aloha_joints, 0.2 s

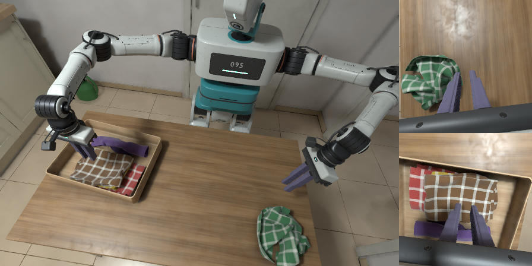R joints 112 61 -114 69 -79 90 13, 507 -491 129, 0 0 -100, -12 -99 0, 21. L joints 117 59 -119 102 -68 61 -52, 502 239 123, 19 -35 -92, -98 -7 -17, 19. Torso joints 306. Base. Camera 829 -77 800, -59 -3 -80, -14 99 6
[2.037, 1.037, -2.078, 1.784, -1.184, 1.057, -0.915, 0.15, 1.958, 1.061, -1.992, 1.208, -1.372, 1.567, 0.228, 0.16, 0.306, 0.000, 0.000, 0.000]

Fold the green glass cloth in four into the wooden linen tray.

[2.064, 1.012, -2.126, 1.865, -1.353, 1.006, -0.748, 0.10, 1.959, 1.061, -1.992, 1.210, -1.372, 1.567, 0.229, 0.16, 0.306, 0.000, 0.000, 0.000]
